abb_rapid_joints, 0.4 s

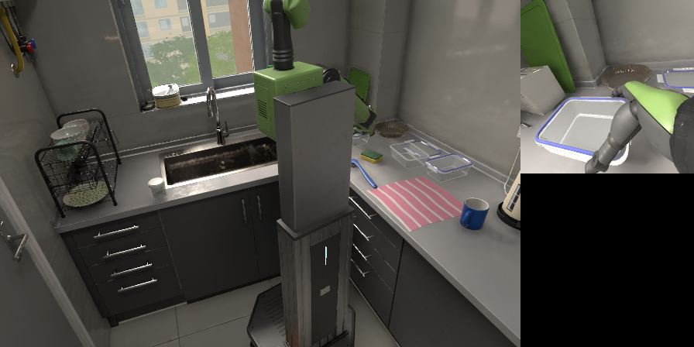R joints 3 49 43 -17 125, 418 -723 876, 70 -11 -71, -16 -99 -1, 96, tips 17 -24 117, 21 115 119, 3 109 122, -12 112 118. Torso joints 824. Base. Camera -870 591 1710, 77 -39 -51, -50 -86 -8
MoveAbsJ [3.0,48.9,42.7,-17.1,125.5], vmax, fine, tool0;
g_MoveTo 96.0;
Set_thumb [17.3,-23.7,117.3];
Set_index [21.2,115.0,118.6];
Set_middle [3.4,108.7,121.7];
Set_ring [-12.5,111.8,117.7];
Set_torso [823.6];
Set_base [0.0,0.0,0.0];

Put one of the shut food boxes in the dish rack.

MoveAbsJ [3.5,48.8,42.1,-17.0,125.1], vmax, fine, tool0;
Set_thumb [17.0,12.6,124.7];
Set_index [20.2,84.9,126.5];
Set_middle [4.6,97.1,124.6];
Set_ring [-12.5,109.8,118.2];
Set_base [-0.1,0.0,0.0];
